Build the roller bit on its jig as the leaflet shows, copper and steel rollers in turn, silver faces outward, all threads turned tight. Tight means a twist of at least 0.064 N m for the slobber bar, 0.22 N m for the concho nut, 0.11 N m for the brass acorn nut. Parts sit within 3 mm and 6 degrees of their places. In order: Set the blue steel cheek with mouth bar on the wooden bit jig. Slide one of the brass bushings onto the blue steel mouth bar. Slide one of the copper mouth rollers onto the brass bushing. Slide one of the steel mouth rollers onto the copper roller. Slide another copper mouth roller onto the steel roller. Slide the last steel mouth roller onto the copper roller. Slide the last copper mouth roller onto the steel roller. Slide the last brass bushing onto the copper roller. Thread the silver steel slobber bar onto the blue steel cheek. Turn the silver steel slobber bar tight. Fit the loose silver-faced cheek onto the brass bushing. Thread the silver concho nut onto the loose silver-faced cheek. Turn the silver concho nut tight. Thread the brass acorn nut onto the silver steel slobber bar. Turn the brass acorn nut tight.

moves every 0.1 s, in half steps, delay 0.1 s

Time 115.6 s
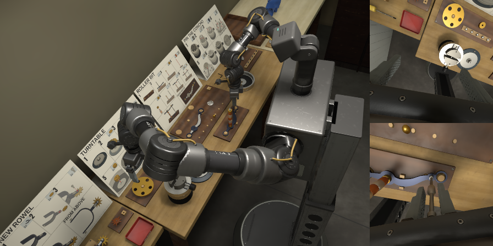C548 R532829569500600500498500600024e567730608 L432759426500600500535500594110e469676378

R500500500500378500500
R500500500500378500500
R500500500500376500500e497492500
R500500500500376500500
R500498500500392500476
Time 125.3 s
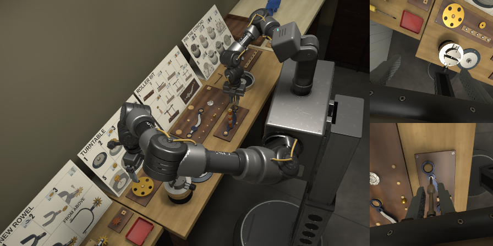C548 R532829569500600500596499471024e568732608 L433759426500600500535500594110e469676378

R500500500500376500500
R500500500500378500500e499494501
R500500500500376500500
R500500500500390500476
R500500500500470500500e499494501
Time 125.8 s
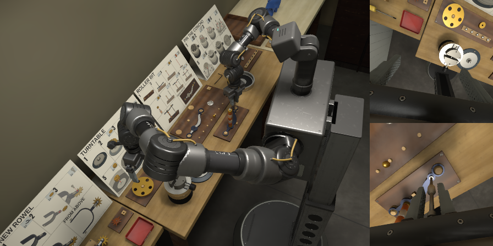C548 R532829569501600500573499568024e567731608 L432759426500600500535500594110e469676378

R500500500500556500500
R500500500500610500500
R500500500500624500500
R500498500501624501500e504504501
R500498500501622501500
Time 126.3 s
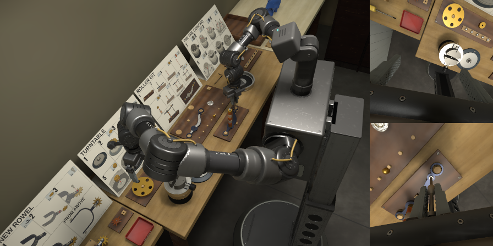C548 R532829569501600500592499538014e568732608 L432759426500600500535500594110e469676378

R500498500500624500500
R500500500500624500500e504504501
R500500500500624500500
R500498500500616500500
R500498500500578500500
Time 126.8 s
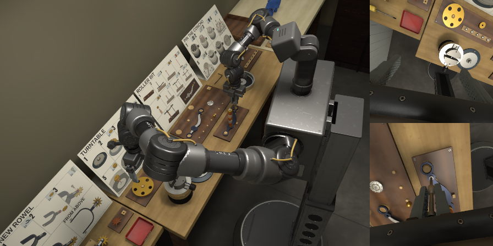C548 R532829569500600500580500439014e569733608 L432759426500600500535500594110e469676378

Re497494500
hold
hold
hold
R500500500500544500500
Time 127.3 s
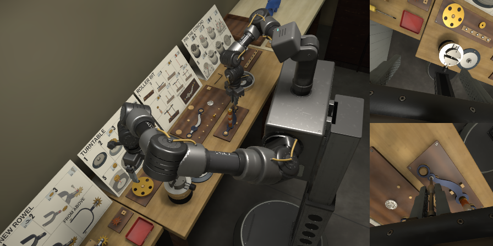C548 R532829569500600500555500416014e569733608 L433759426500600500535500594110e469676377

R500500500500588500500
R500500500500614500500
R500500500500610500500
R500500500500574500500e500500500
R500500500500532500500
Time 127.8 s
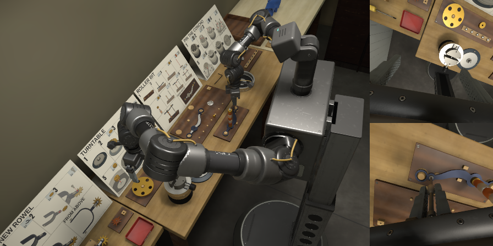C548 R532829569500600500493500400015e570734609 L432759426500600500535500594110e469676378

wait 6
R500502500
hold
hold
R500502500500500500520
hold
hold
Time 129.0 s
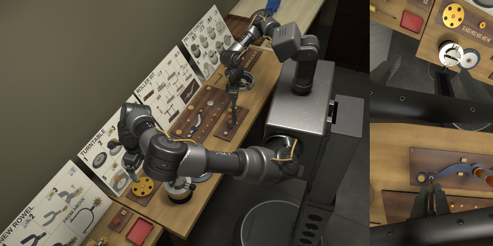C548 R532829569500600500479500402014e569734608 L433759426500600500535500594110e469676378

hold
hold
hold
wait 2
R501480499500464500500
R500458500500426500500
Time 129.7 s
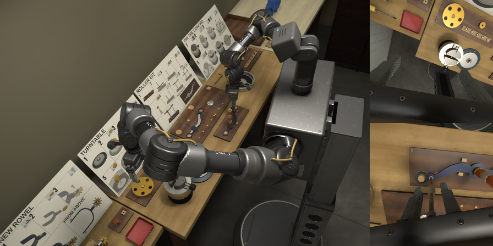C548 R532830569500600500479500402034e569734608 L433759426500600500535500594110e469676378

R500444500500400500500
R501442499500392500500e499452501
R501440499500388500500e496442502
R499440499500388500506e499442501
R498448493501390499500e490450496
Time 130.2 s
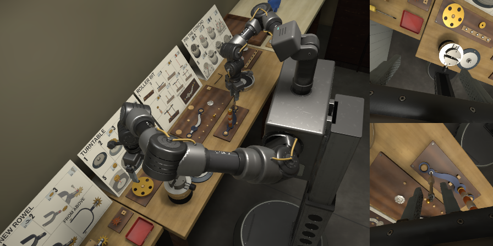C548 R532817569499600500554500416034e570724609 L433759426500600500535500594110e469675378

R495454485501390499500e481454494
R486472465501392499500e456466486
R474490449500392500500e435486476
R461510451500394500500e427500470
R452522464499394499500
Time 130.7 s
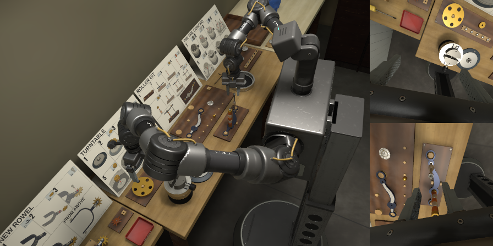C548 R529808563500600500600500493040e563715607 L433759426500600500535500594110e469676378

R438528475499392499500
R431536483500388500500
R426540486499388501500e436516466
R423540486499388501500e441518467
R423538486501388501500e442524465
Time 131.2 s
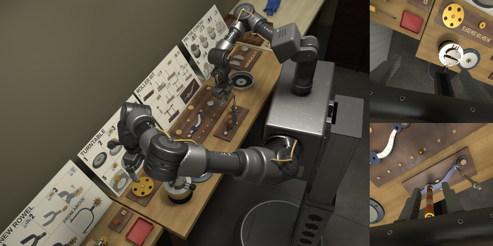C548 R514816556501600500566500575040e547719599 L433759426500600500535500594110e469676378

R424540485501388501500e445528462 Le501502499
R424540485500388503500e443522458
R423538486499386501500e443512453
R426538486500388500500
R426538486500388500500
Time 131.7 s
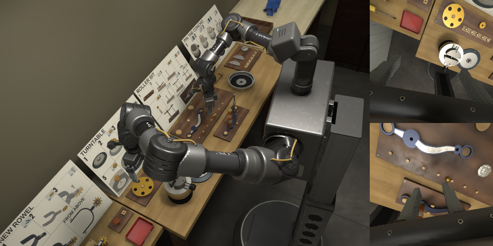C548 R496825553501600500477500597040e533724589 L432759426500600500535500594110e469676378

R430534487499398501500
R439530490500412503500
R463518493500444503500
R487508496501476501500
R500500500
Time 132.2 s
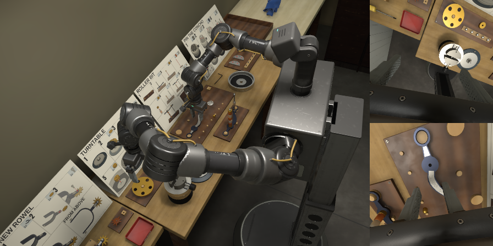C548 R480833550500600500414500552040e521727577 L432759426500600500535500594110e469676378

hold
hold
hold
R500522500
R500542500
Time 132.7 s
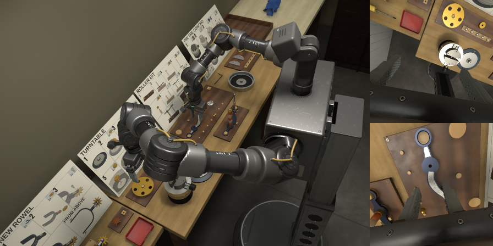C548 R480833550500600501414499551040e521727577 L433759426500600500535500594110e469676378

R501560499499500499500
R500558500
R501552501
R500536500
R500520500
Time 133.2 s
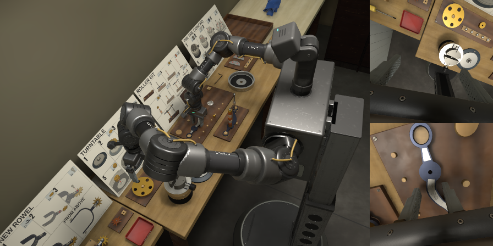C548 R480845550501600500414501551040e520736574 L432759426500600500535500594110e469676378

hold
R500500500
R500500500499500501460
hold
hold
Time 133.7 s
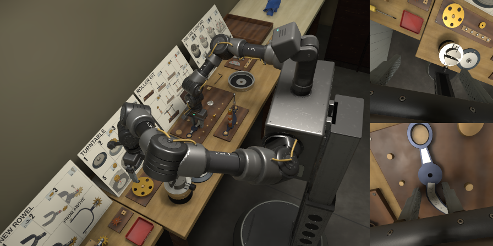C548 R480848550500600500414500551040e520738573 L432759426500600500535500594110e469676378

hold
hold
hold
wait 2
R501474499
R503446500
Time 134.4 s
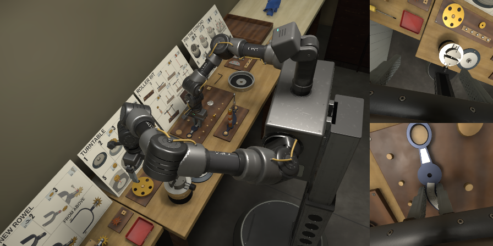C548 R480847550500600500414500551019e520737574 L432759426500600500535500594110e469676378

R516414501e511428526
R540406501e523422537
R568410503e540430551 Le500498500
R591424505
R605436507
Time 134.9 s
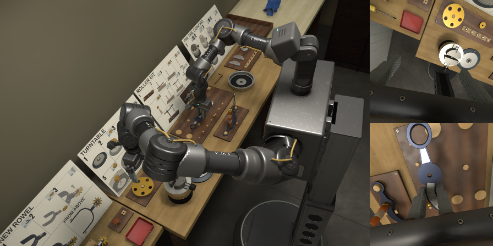C548 R489829550499600500414500551019e525724581 L432759426500600500535500594110e469676378

R608440507
R608440507
R606442506
R594448505e555460532
R575458504
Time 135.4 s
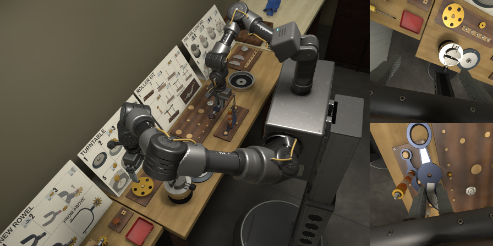C548 R514814552499600500414499551019e541713595 L432759426500600500535500594110e469676378

R547474502
hold
hold
hold
hold
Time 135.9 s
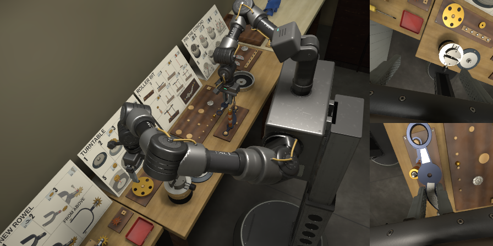C548 R522810552500600500414500551019e547709598 L432759426500600500535500594110e469676378

R514500491
R526502483
R533502482
R530502482
R519508488
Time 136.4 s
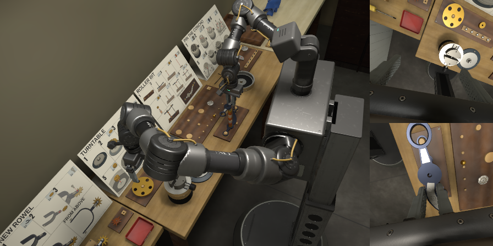C548 R527810550500600500414500551019e547710598 L433759426500600500535500594110e469676378

R508514494
R501516499
R500516500
hold
hold
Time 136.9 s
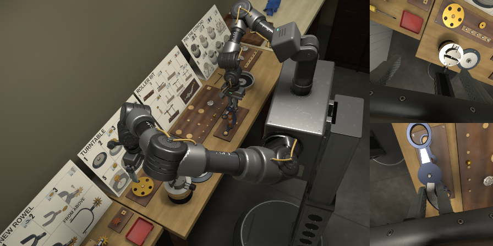C548 R528814549500600500414500551019e546713598 L432759426500600500535500594110e469676378

hold
R500500500500500500523
hold
hold
hold
hold
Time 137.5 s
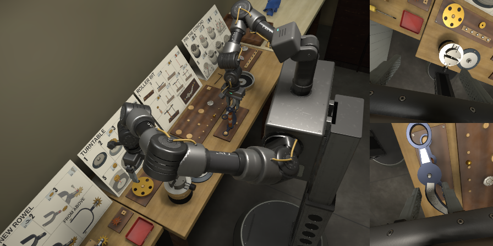C548 R528814549500600500414500551043e546713598 L432759426500600500535500594110e469676378

hold
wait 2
R499476501
R493454507500500500508
R472452534
R450472560500498500500e533472511
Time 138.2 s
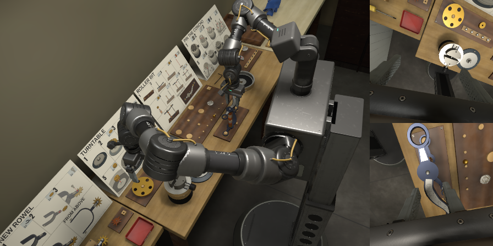C548 R527809550500600499414500551049e547710598 L432759426500600500535500594110e469676378

R438506579500496500500e529502516
R437538583500494500500e520540516
R444566581e509560514
R451580577500496500500e499560507
R455582573501494501500e492556500
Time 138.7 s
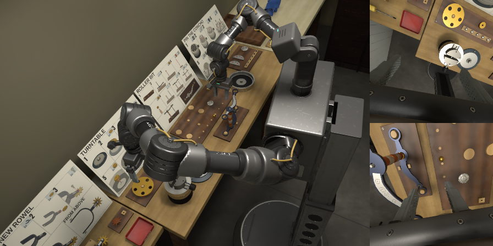C548 R513815568501600499412501548050e553713602 L432759426500600500535500594110e469676378

R457584570e483554492
R455586570501496501500e481562491 Le503502500
R455580570501496501500e481564488
R463574561501496501500e482560487
R469560548501496501500
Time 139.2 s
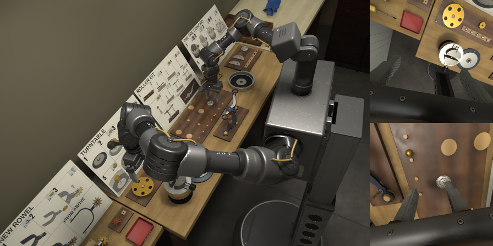C548 R501837587501600499410501544050e548730600 L432759426500600500535500594110e469676378

R483536528
R493514510
hold
hold
hold
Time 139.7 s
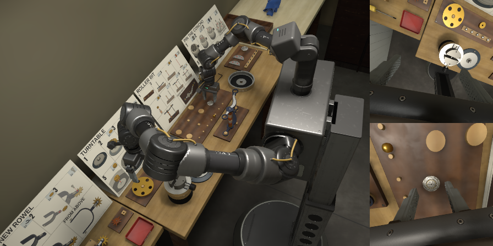C548 R499841590500600500410500543050e546733598 L433759426500600500535500594110e469676378

R500516500
R500532500
R501540499
R500534500
R500520500
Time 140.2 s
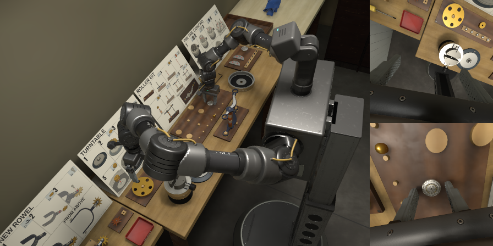C548 R499847590500600500410500543050e545736597 L432759426500600500535500594110e469676378

R500508500
hold
R501500499501500501460
R500500500500500500460
R500500500500500500460
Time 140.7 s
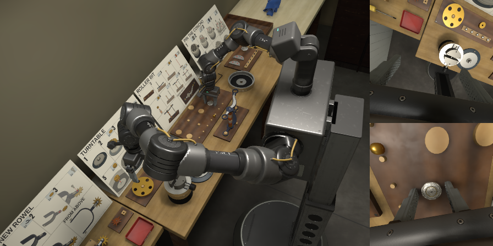C548 R499849590500600500410500543044e545738597 L432759426500600500535500594110e469676378

R500500500500500500463
hold
hold
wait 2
R503478497
R504456493500498500500
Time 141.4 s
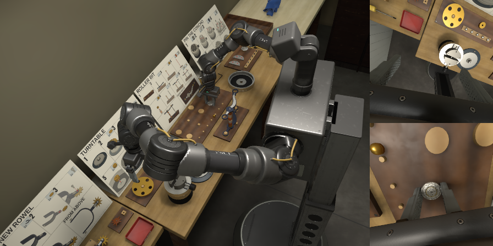C548 R499849590500600500410500543035e545738597 L432759426500600500535500594110e469676378

R511440480500488500500
R518440465500476500500
R525444450500466500500
R528448444500462500500
R530452438499460499500
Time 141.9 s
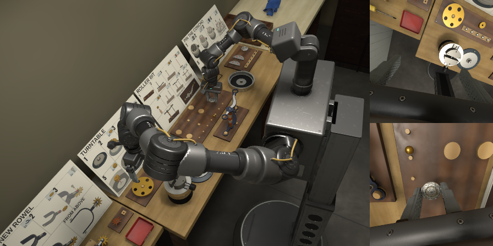C548 R503835582499600501404499527035e548729600 L433759426500600500535500594110e469676378

R532452439499462499500
R532452439499462499500
R532450439499462499500
R530450438501460499500
R530450438501460499500e485464489
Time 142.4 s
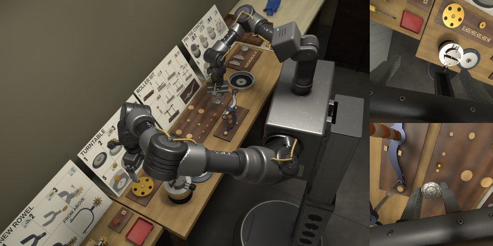C548 R511823568499600500400499495035e550721601 L432759426500600500535500594110e469676378

R529452439500460500500e484462488
R530454441499462499500
R528456444499462499500
R528466449500464497500
R524472454499470499500
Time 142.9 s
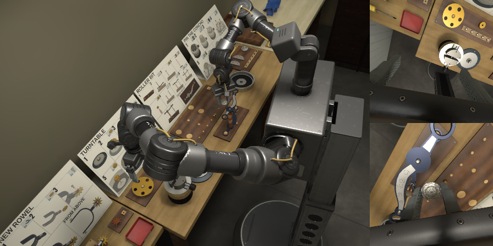C548 R518812554499600500407500462035e546713598 L433759426500600500535500594110e469676378

R520482458500480500500
R512490475500490500500
hold
hold
R500500500
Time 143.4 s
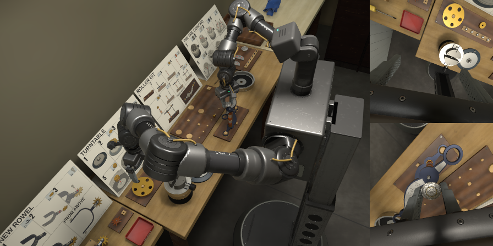C548 R521808547500600500413500451035e542710595 L432759426500600500535500594110e469676378

hold
R503500494500492500500
R507500490500478500500
R508500486500466500500
R509502484500462500500
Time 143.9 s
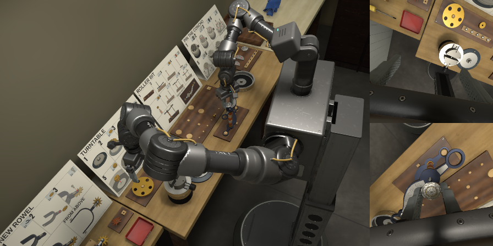C548 R522809546500600500418500443035e542710595 L432759426500600500535500594110e469676378

R509502484500462500500
R509504484500466500500e485498489
R507506490500474500500
R504510493
R501508499
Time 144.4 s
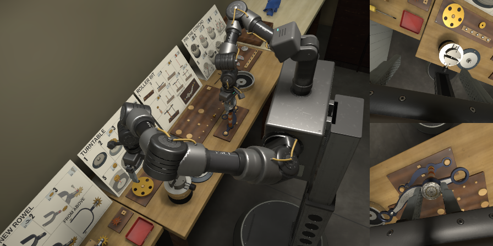C548 R524810542500600500436500423035e539711593 L432759426500600500535500594110e469676378

hold
hold
hold
R500504500500546500500
R500504500500592500500
R500504500500618500500e497502497
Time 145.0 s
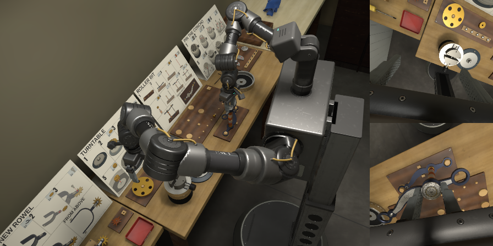C548 R524810542500600500430500429035e539711593 L433759426500600500535500594110e469676378

R500504500499624501500
R500504500499622501500
R500504500499624501500e500498500
R500504500500624500500
R500504500500626500500
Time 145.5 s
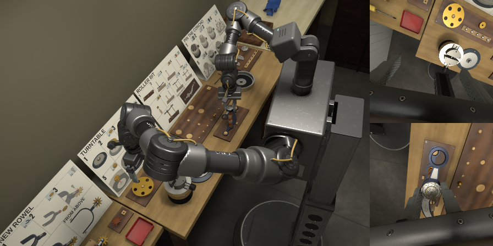C548 R524810542500600500402500521035e539711593 L433759426500600500535500594110e469676378

R500504500500624500500
R500504500499622501500e498500496
R501504499500622500500
R501504499500624500500
R501504499500624500500
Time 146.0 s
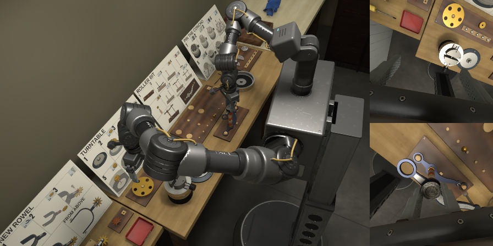C548 R524810542500600500468500595035e538710593 L433759426500600500535500594110e469676378

R500504500500622500500e497500497
R500504500500624500500
R500504500500624500500
R501504499500626500500e496500496
R501504499500624500500
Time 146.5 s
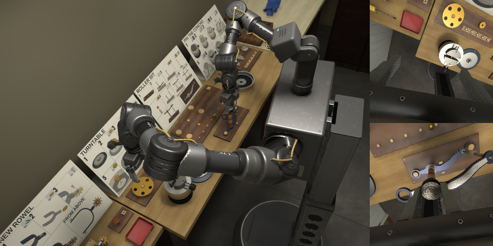C548 R524810542500600500565500576035e538710593 L433759426500600500535500594110e469676378

R501504499500624500500
R501504499500624500500e496500496
R501504499500624500500
R499504499500624500500
R499504499500622500500
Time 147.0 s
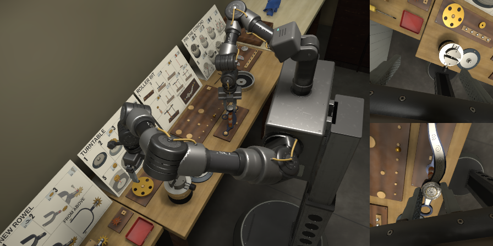C548 R524810542500600501599500483035e538709592 L433759426500600500535500594110e469676378

R499504499499624501500e499500499
R500504497499624501500
R499504499499616501500
R499504499500578500500
R499504499500536500500
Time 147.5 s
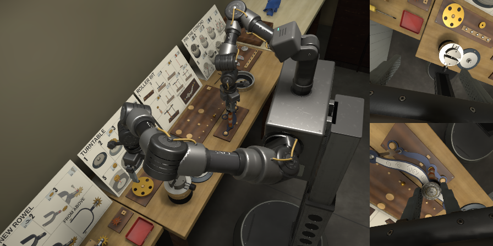C548 R524810542500600500538500408035e538709592 L433759426500600500535500594110e469676378

hold
hold
R500504500500454500510e499500499
R500504500500408500500
R500504500500380500500
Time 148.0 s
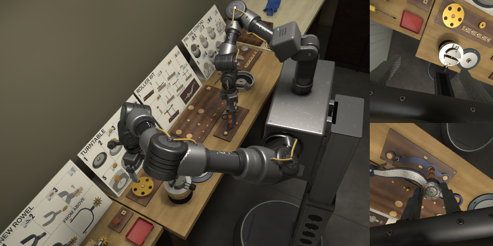C548 R524810542500600500532500405035e538709592 L433759426500600500535500594110e469676378

R500500500500378500500e500500500
R500498500500376500500
R500498500500376500500
R500500500500378500500
R500500500500376500500e500502500
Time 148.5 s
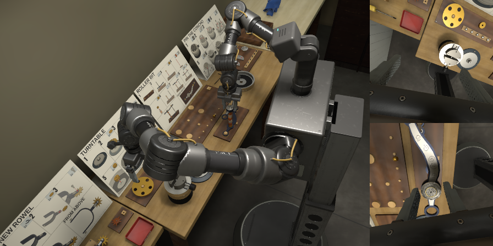C548 R524811542500600500598500478045e538710592 L433759426500600500535500594110e469676378

R500500500501378501500
R500500500501376501500e497496497
R500500500500378500500
R500500500501378499500
R500500500501376499500e500502503
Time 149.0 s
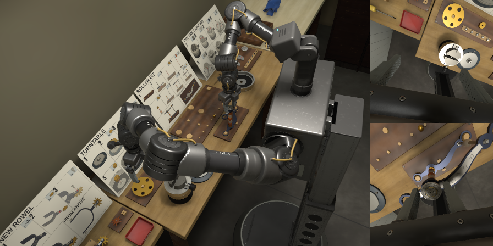C548 R524811542500600500559500580045e538711592 L432759426500600500535500594110e469676378

R500500500500378500500
R500500500500378500500e503502503
R500500500500376500500
R500500500500376500500e501496501
R500500500500376500500
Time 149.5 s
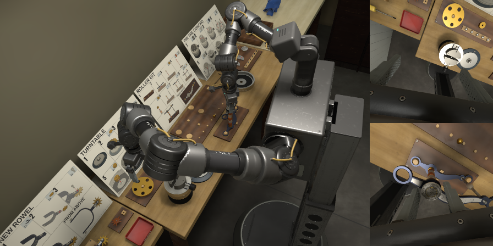C548 R523811542499600501470499596045e538711593 L432759426500600500535500594110e469676378

R500500500500376500500
R501500499501378499500
R500500500501378499500e500500503
R500500500500376500500
R500500500500378500500
